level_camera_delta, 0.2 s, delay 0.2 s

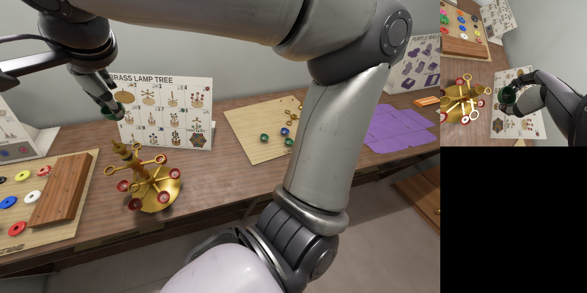R -206 182 225, 0 100 0, -76 1 65, 33, tips 13 16 104, 20 62 105, 5 61 105, -8 36 47. Base. Head -31 54. Camera 556, 0 81 59, 100 0 0

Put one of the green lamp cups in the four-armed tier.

R424502472500539500485t501511498i499493499m500494498r500499501
